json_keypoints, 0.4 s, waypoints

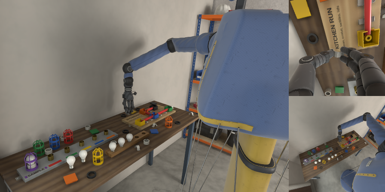R 693 -463 102, 1 -1 -100, -75 66 -1, 17, tips 0 -20 176, 15 19 178, -15 20 178. Base. Camera 239 964 744, 21 -92 -32, -97 -23 5
{"arm": {"points": [692.1, -461.5, 221.5, 706.9, -475.2, 101.8, 678.9, -450.3, 101.3], "thumb": [0.0, -20.4, 176.4], "index": [15.2, 19.4, 177.8], "middle": [-15.2, 19.8, 178.1]}, "base": [0.0, 0.0, 0.000]}

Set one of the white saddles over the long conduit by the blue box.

{"arm": {"points": [546.5, -519.6, 217.4, 556.5, -526.0, 97.4, 536.3, -515.6, 97.3], "thumb": [0.0, -14.7, 174.1], "index": [15.2, 15.2, 176.7], "middle": [-15.2, 13.4, 176.1]}, "base": [0.1, 0.0, 0.000]}
